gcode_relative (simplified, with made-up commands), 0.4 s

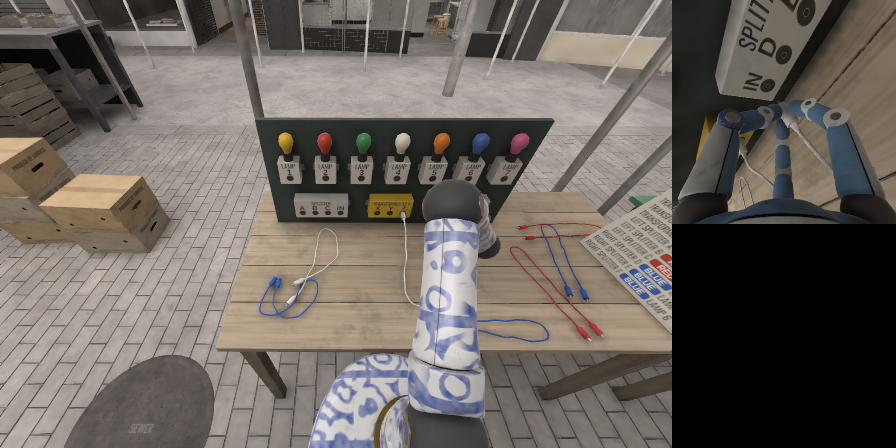R 670 -240 108, 84 1 -55, -55 0 -84, 11, tips 0 -11 145, 15 5 146, -13 5 146. Base. Head 0 46. Camera 21 151 775, 70 0 -72, 0 -100 0

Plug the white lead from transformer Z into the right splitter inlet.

G91 G1 X13.1 Y0.1 Z0.8 A0.0 B0.0 C0.0 S0.0
M100 (thumb) 0.0 4.3 -2.0
M100 (index) -5.2 -2.8 -3.4
M100 (middle) 5.8 -3.2 -3.9
